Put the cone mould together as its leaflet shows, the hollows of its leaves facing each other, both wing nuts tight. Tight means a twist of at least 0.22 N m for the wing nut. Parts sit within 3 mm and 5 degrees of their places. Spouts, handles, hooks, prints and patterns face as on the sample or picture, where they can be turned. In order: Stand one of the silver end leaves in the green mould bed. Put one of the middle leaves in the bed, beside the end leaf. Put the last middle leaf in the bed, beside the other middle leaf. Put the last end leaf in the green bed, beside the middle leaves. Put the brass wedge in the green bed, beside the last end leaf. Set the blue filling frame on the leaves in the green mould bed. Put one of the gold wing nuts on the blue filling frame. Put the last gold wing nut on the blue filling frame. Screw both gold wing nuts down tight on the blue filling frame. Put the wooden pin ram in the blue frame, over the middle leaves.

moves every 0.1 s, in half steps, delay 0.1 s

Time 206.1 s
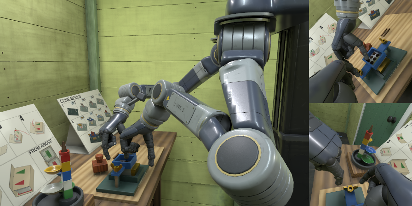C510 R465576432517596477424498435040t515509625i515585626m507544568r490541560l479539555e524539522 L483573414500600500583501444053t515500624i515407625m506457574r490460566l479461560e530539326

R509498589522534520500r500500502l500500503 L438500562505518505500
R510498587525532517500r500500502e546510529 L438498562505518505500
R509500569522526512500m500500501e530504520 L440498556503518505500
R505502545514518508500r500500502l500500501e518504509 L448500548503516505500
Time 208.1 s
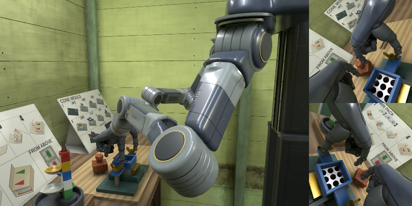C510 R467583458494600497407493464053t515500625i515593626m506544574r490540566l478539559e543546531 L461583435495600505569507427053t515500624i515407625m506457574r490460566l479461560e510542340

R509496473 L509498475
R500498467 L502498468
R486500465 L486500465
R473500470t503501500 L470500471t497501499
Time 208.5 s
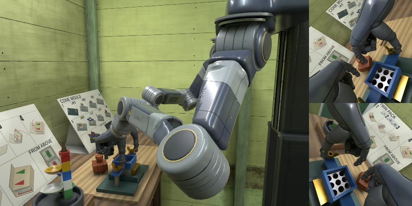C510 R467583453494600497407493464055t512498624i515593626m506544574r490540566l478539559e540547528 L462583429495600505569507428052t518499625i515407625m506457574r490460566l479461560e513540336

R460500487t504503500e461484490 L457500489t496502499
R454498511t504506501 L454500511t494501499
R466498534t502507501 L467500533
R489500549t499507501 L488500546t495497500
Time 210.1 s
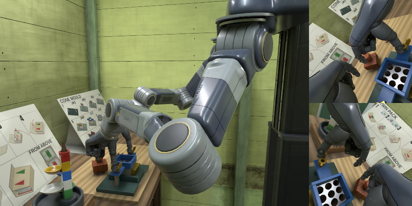C510 R459583451494600497407493464059t519495624i515593626m506544574r490540566l478539559e534545525 L454583428496600505569506428058t519505624i515407625m506457574r490460566l479461560e510537336

R511500551t497507501 L512498549t496495501e478506529
R532500542t494504500 L533498540t499494501
R547500517t493500500 L549498517t502495501
R552500491t494497499e524512504 L553498493t505496501
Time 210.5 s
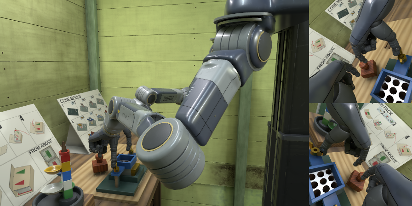C510 R462583460494600497407493464047t517506625i515593626m506544574r490540566l478539559e540545530 L456583436495600505568506427053t509500624i515407625m506457574r490460566l479461560e505538341

R539498469t497495499 L539500469t506499500
R521500454t500494499 L519500453t505502500
R492500450t502494500 L491500454t503505500
R469500461t504496500 L469500463t501506500
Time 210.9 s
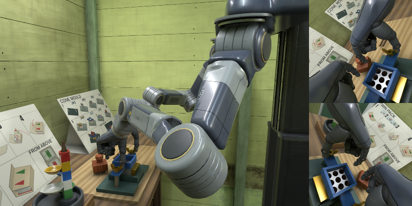C510 R468583454494600497407493464053t510500624i515593626m506544574r490540566l478539559e542548528 L463583430495600505568507427048t517494625i515407625m506457574r490460566l479461560e512540336

R455500484t506500501 L453500483t498506499e478476496
R453498506t506504501 L450500508t495504499e463482513
R465498532t503506501 L463500530e462494527
R483500547t500507501 L484498545t494496500e466504534
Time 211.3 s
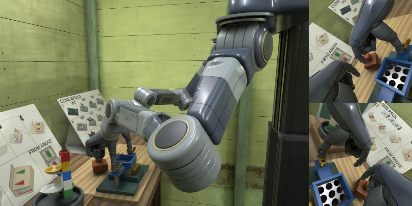C510 R459583451494600497407493463058t518495624i515593626m506544574r490540566l478539559e534546525 L454584428496600505569506428058t518505624i515407625m506457574r490460566l479461560e509536335

R509500550t497507501 L512498549
R534500542 L535498540t499495501
R549500519t495501500 L549498519
R552498493t495497499e526510505 L551498495t504497501
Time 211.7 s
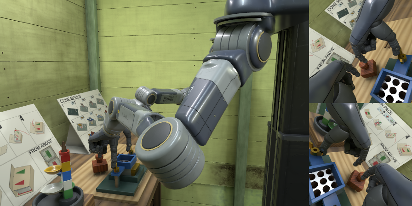C510 R462584460494600497407493464048t517505625i515593626m506544574r490540566l478539559e540546529 L456584436495600505568507427053t510500624i515407625m506457574r490460566l479461560e505538341

R539498469 L541500470t505499501
R521500454t500494499 L521500454t505502500
R494500451 L494500453t503504500
R474500458t505496500 L469500461t501505499
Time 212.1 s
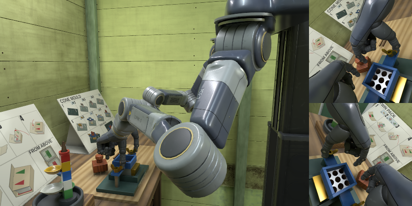C510 R468584454494600497407493464053t510501624i515593626m506544574r490540566l478539559e543549528 L463584430495600505568507427048t517495625i515407625m506457574r490460566l479461560e512540336

R462500480 L460500481t498505499e481476493
R459498499t506502501 L459500499t495504499
R467498514t503504501 L467500514
R480498520t501505501 L478498519t494498500
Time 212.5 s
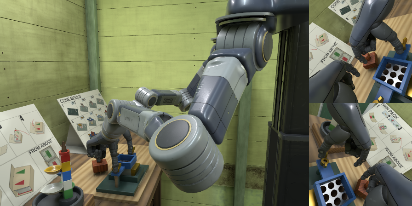C510 R460584450494600497407493464058t517495624i515593626m506544574r490540566l478539559e535547524 L455584427496600505569506428057t518504624i515407625m506457574r490460566l479461560e510536334

R492500521t498506501 L491498518t495496500
R498500516 L498498514t497495500
Rt496504500 Lt499495501
Rt495503500 L501498504t500495501
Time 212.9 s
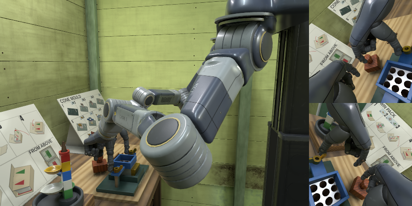C510 R458584453494600497407493464053t519501625i515593626m506544574r490540566l478539559e535546525 L453584430496600505569506427055t512502624i515407625m506457574r490460566l479461560e507536337

Rt494502500 Lt501495501
Lt502495501
Rt495500499
Rt495499499 Lt503495501
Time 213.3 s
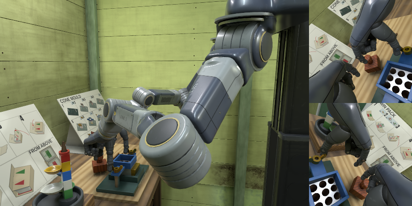C510 R458584454494600497407493464050t516503625i515593626m506544574r490540566l478539559e535546525 L453584430496600505569507427054t512501624i515407625m506457574r490460566l479461560e506536337

hold
Rt496498500 Lt503496500
Rt497498500 Lt503497500
Rt497497500
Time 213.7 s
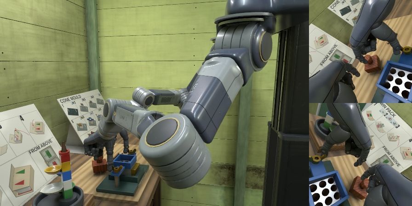C510 R458584454494600497407493464051t514502624i515593626m506544574r490540566l478539559e535546525 L453584430496600505568507427052t514499624i515407625m506457574r490460566l479461560e506536337

hold
R503498503t498497499
hold
Lt503499500
